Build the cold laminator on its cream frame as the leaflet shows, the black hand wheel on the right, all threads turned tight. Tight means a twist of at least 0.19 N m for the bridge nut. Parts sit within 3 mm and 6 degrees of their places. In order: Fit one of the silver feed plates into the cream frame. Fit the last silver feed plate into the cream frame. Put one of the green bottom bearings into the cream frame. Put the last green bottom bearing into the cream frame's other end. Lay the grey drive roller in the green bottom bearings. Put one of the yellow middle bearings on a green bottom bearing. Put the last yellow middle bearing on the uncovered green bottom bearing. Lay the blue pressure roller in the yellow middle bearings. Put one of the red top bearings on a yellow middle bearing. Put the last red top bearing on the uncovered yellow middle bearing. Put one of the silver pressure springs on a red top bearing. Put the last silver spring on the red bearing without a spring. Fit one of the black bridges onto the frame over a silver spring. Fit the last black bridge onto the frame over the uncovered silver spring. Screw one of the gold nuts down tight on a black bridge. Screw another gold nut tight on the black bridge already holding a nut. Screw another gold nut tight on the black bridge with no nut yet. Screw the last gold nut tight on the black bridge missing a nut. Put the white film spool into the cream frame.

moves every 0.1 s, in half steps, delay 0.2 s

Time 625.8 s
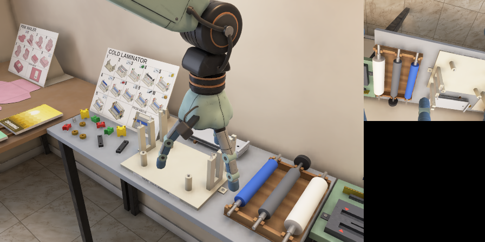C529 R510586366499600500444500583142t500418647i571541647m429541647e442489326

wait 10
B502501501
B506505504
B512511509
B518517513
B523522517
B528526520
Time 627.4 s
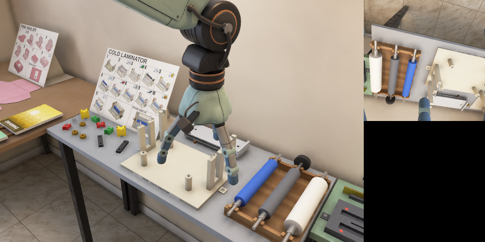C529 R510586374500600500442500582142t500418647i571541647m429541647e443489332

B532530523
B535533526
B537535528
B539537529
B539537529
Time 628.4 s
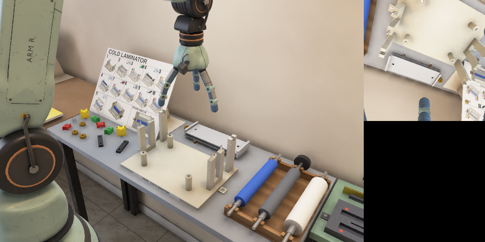C529 R505587443500600499427500569142t500418647i571541647m429541647e447489388

B523522517
B519517514
B514512510
B508507505
hold
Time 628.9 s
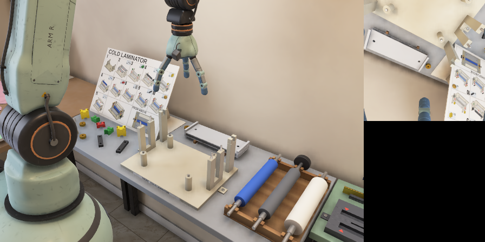C529 R500587464500600499423500564142t500418647i571541647m429541647e445489406

hold
hold
hold
hold
R500502500500506500500t500511500i491495500m509495500
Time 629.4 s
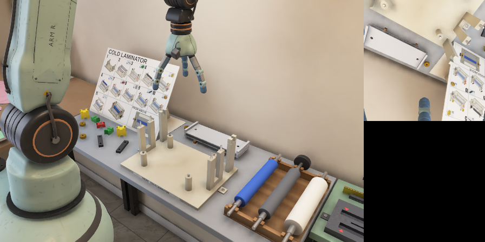C529 R500586464500600500423500564142t500418647i571541647m429541647e445489406

R500504500500514500500t500512500i490494500m510494500
R500510500500524500500t500511499i491495499m509495499
R498518502500536500500t500507499i491495499m509495499
R498524502500550500500t500506500i490495500m510494500
R498528500500562500500t500505500i489494500m511494500
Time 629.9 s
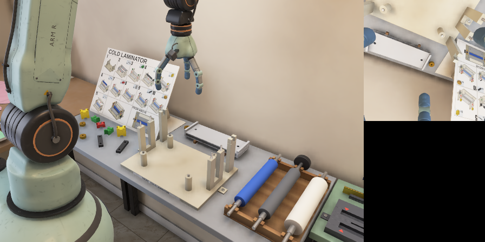C529 R499589465500600500436500577119t500432646i558534647m442534647e446489407

R498534500500572500500t500506500i489494500m511494500
R498538502500580500500t500507500i490494500m510494500
R498540502500582500500t500508500i491494500m509495500
R498540502500582500500t500508500i496497500m504497500
R498538502500576500500t500509500i496498500m504498500
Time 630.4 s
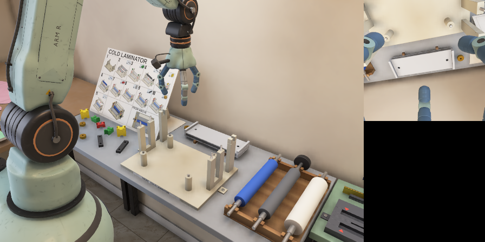C529 R499598465500600499499501600088t500443647i543525647m457525647e449491410

R498536502500570500500t500509500i498499500
R498532502502558500500t500502500i493496499m507496499
R498528500502546500500t500513498i479488495m521488495
R500522500500532500500t500506499i494496499m506496499
R500516500500518500500t500501500i507504501m493504501
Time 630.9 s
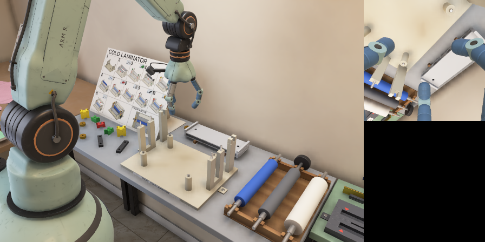C529 R498608465499600500559501581055t500458646i528516644m472516644e452493414

R500508500500508500500
Rt500497501
hold
hold
R506504506
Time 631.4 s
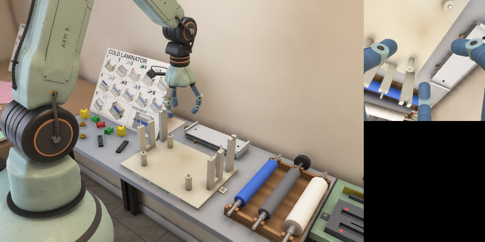C529 R498610465499600500563501577073t500455646i539522646m461522646e452493415

R515510511
R525520518
R538530528
R552542537
R565554546
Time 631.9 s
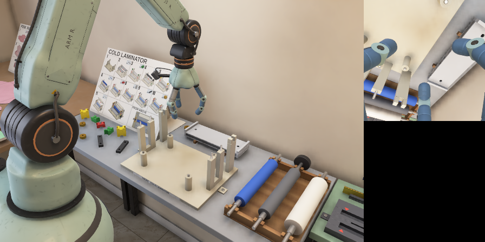C529 R505615470499600499563501577074t500455647i539523646m461523646e458497420

R571562554
R576566557
R573564554
R567560550
R557552541
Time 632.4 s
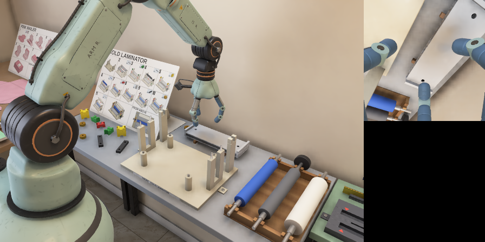C529 R523630483498600499563502577074t500455647i539523646m461523646e474515435

R544544531
R527532522
R515520513
R506510506
hold
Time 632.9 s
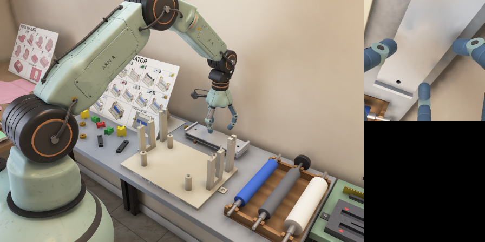C529 R533641491499600499563501577074t500455647i539523646m461523646e482529442

hold
hold
hold
Rt500479500i517510500m482510500
Rt500480500m483510500
Rt500483500i515509500m485509500
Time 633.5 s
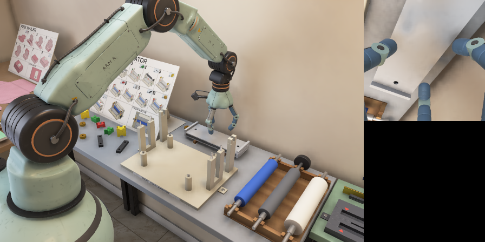C529 R533641491499600500563501577083t500450647i543525647m457525647e483529442

Rt500489500i511506500m489506500
Rt500490500i509505500m491505500
Rt500491499i508505499m491505499
Rt500495500i508505499m492505499
Rt500499500i508505499m492505499
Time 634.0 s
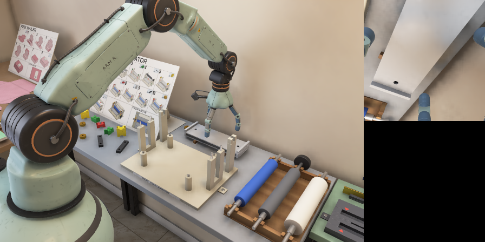C529 R533641491499600500563501577133t500425647i564537647m435537647e483529442

Ri507504498m493504498
Ri507504498m493504498
hold
Ri504502499
hold
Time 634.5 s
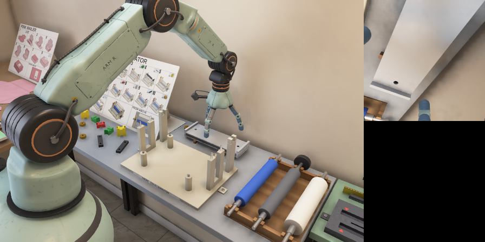C529 R533641491499600500563501577142t500425647i576544644m424544644e483529442

R500508500
R500516500
R500526500t500501500
R500532500
R500536500
R500534502t500501500
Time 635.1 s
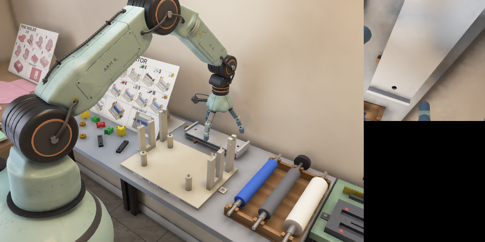C529 R533647491499600499563501577142t500426647i576544644m424544644e484532443

R500524500
R500516498
R500508500
hold
hold
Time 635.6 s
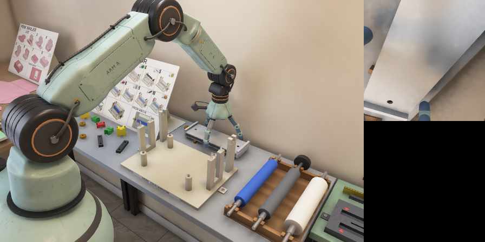C529 R533653491499600500563501577142t500427647i576544644m424544644e485535444

hold
Rt500505501i495497502m505497502
Rt500514503
Rt500514503i495497502m505497502
Rt500515502i496498501m503498501
Rt500515502
Rt500515501
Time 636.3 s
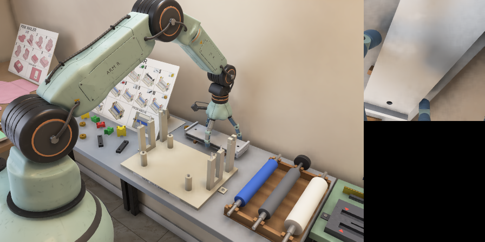C529 R533653491499600500563501577133t500440650i571541646m429541646e485535444

Rt500515501i499499501m501499501
Rt500515501i499497502m502497502
Rt500515500i499493503m503494503
Rt500515500i499490503m504490503
R500502500500500498500i497489503m502490502
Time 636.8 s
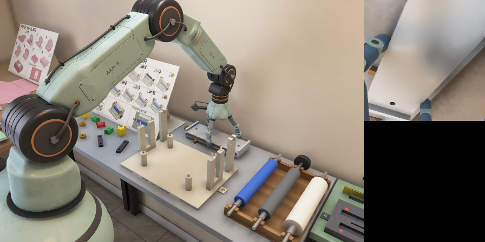C529 R533652491499600499563501577128t500449652i570544646m430543646e485535444

Ri498490502m501491502
hold
R500500500
R500490500
R500478500
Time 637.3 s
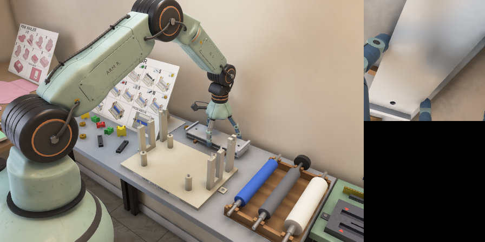C529 R533652491500600499563501577128t500448652i570542647m430543647e485535445

R502466504
R500460506
R494460502
R488464495
R473470480
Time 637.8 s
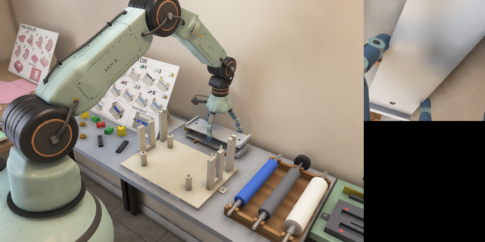C529 R533643492500600499563501577128t500448653i570542647m430543647e483530443

R460472462
R446476445
R440482436
R438488432
R440494434
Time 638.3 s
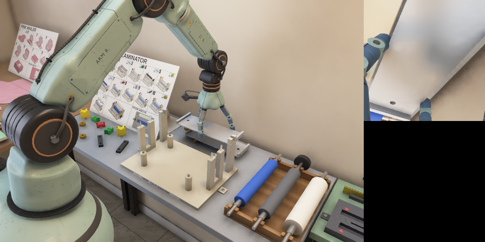C529 R521638481500600500563500577128t500448653i570542647m430543647e475516436

R448500441
R459504454
R472506470
R485508485
R496506494
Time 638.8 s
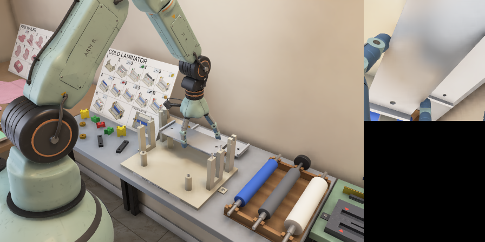C529 R509638467500600500563500577128t500448653i570542647m430542647e469507429

R500502498498500502500
hold
R500498500
hold
R500504502
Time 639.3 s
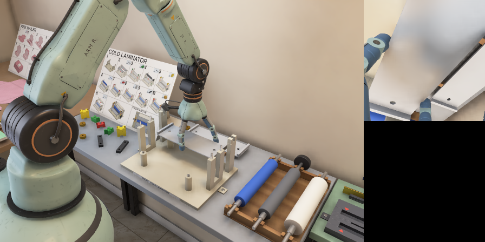C529 R508639466499600499563501577128t500448653i570542647m430542647e470508429

R500508504498500500500
R500506502
R500504500
R500504500
R500504500
R500506500
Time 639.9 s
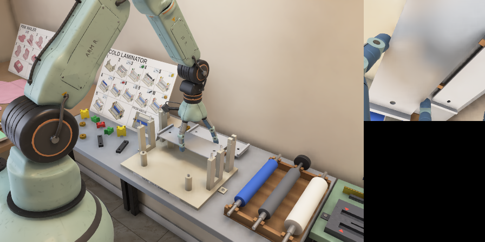C529 R508641466499600498563502577128t500448653i570542647m430542647e470509431

R500506500
R500506500
R498506500
R498506500
R500502500
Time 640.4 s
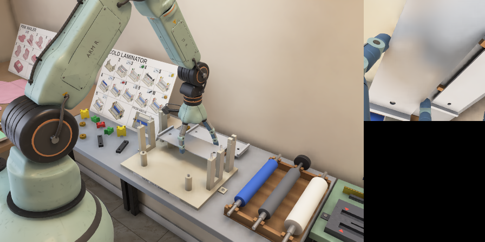C529 R508643466499600498563502577128t500448653i570542647m430542647e471510431

hold
R500500500500500500500
hold
Rt500506500i503502498m497502498
Rt500497501i509505495m491505495
Rt500498501i510505495m490505495
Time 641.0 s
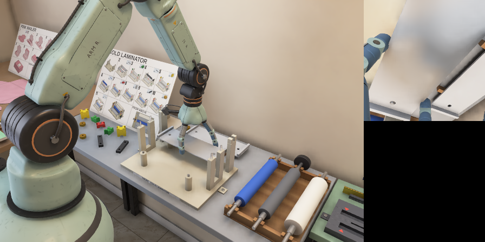C529 R508643466499600498563502577129t500448653i571543646m430543646e471510432

Ri510504495m490504495
Rt500496499i501500499m499500499
Rt500492498i497498502m503497502
Rt500493498i496497503
Rt500493498m502497502
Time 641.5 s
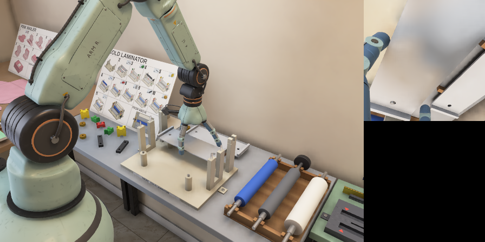C529 R508643466499600498563502577142t500440652i578546642m422546643e471510432

Rt500493497i498498501
Rt500493497
Rt500492497
Rt500494498m501500500
hold
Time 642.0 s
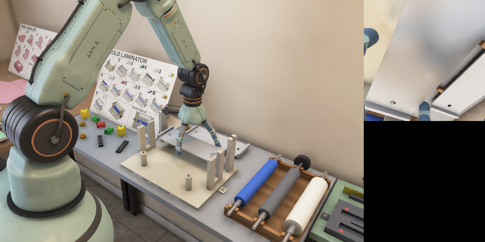C529 R508643466499600498563502577142t500430648i576544644m423544644e471510432

Rt500498499
R500492500
R500478500
R504466504
R511460509
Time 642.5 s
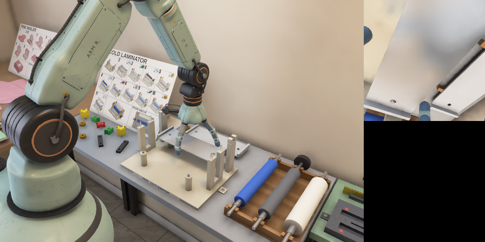C529 R508641466499600498563502577142t500426647i576544644m424544644e470509431

R526464524t500499500
R543472543
R562484562
R577498573502500500500
R579514575
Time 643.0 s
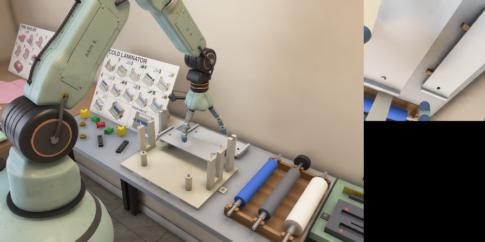C529 R517633476499600498563502577142t500425647i576544644m424544644e472511432

R573526572
R554536555502500498500
R536542536
R521540519
R508532507
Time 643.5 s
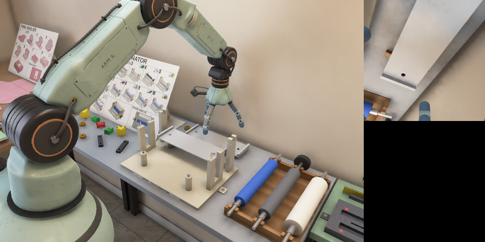C529 R534640492499600499563502577142t500425647i576544644m424544644e483529442

R500518502
R498506500
hold
hold
R500508500t500501500
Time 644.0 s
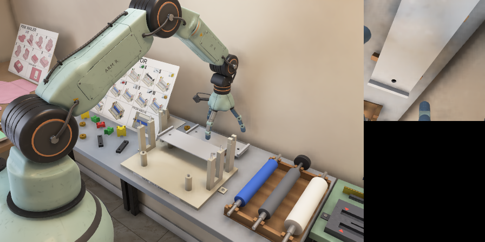C529 R535645493499600499563501577142t500425647i576544644m424544644e484533443

R500516500
R500526502t500501500
R500534502t500501500
R500536500
R500532500
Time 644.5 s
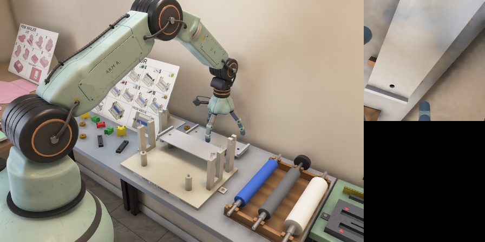C529 R535650493499600499563501577142t500426647i576544644m424544644e485536445

R500526500
R500516500
R500508500
hold
hold
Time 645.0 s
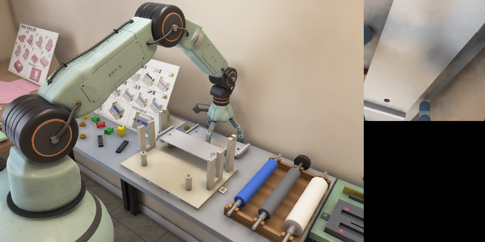C529 R535656493499600499563501577142t500427647i576544644m424544644e486539446

Rt500501500i494496503m506496503
Rt500514504
Rt500514503i494497502
Rt500514503i497499501
Rt500515502m501499500
Rt500515501
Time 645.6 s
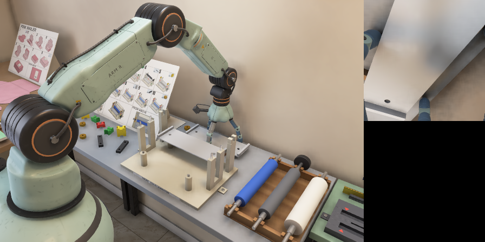C529 R535656493499600499563501577132t500439650i569540647m430541647e486539446

Rt500515501
Rt500515500i500498500m501498500
Rt500515500i500495500m502495501
Rt500515500i500491501m502491502
Ri499490502m503489503
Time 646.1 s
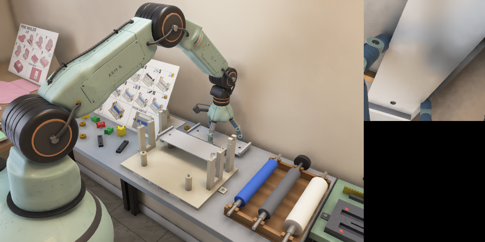C529 R535656493499600499563501577127t500449652i570543646m430543646e486539446

Ri497489503m502490503
R498500500i498490503m501491503
R498488500
R500472500
R500448500
R500424498
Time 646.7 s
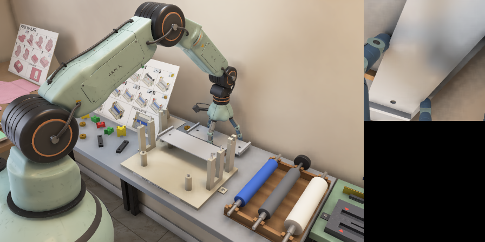C529 R535653493499600499563501577127t500447652i570542647m430543647e486537445

R494406492
R485400483
R474404470
R463420458
R450438445
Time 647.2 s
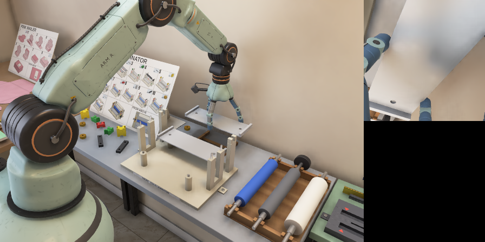C529 R532629489500600500563500577127t500447653i570542647m430542647e479521438

R440454432
R431474424
R427492420
R427506418
R429516420
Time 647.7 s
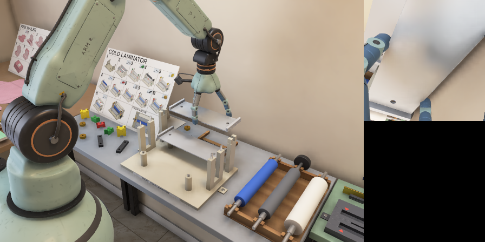C529 R515619471500600500563500577127t500447653i570542647m430542647e465502424

R429526420
R431532422
R435540428
R438548432
R448548443
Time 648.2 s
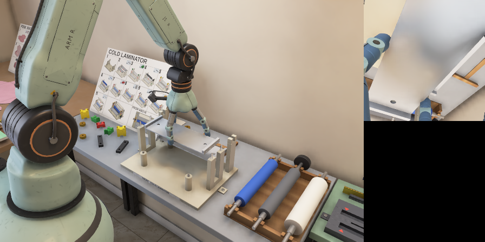C529 R494629448500600500563500577127t500447653i570541647m430542647e457495415

R461544458
R476538473
R489526487
R496512496
R500502500
